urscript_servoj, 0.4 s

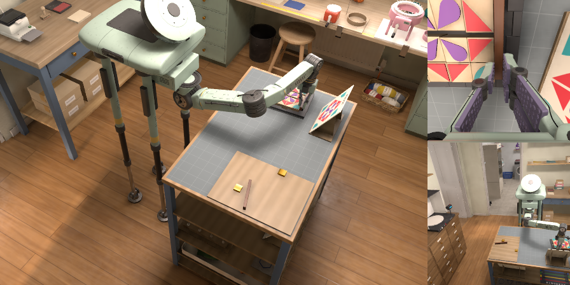R joints 6 108 -87 79 -73 98 -21, 695 330 57, 0 -3 -100, 99 11 0, 11. Torso joints 579. Base. Camera 1055 -1203 1455, -32 57 -75, 86 51 2
servoj([0.0973, 1.8886, -1.5156, 1.3764, -1.2739, 1.7118, -0.3721])
rq_move(231)
set_torso([0.579])
set_base([0.000, 0.000, 0.0000])

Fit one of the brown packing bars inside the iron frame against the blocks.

servoj([0.0371, 1.9030, -1.5523, 1.3268, -1.2861, 1.7558, -0.3739])
rq_move(241)
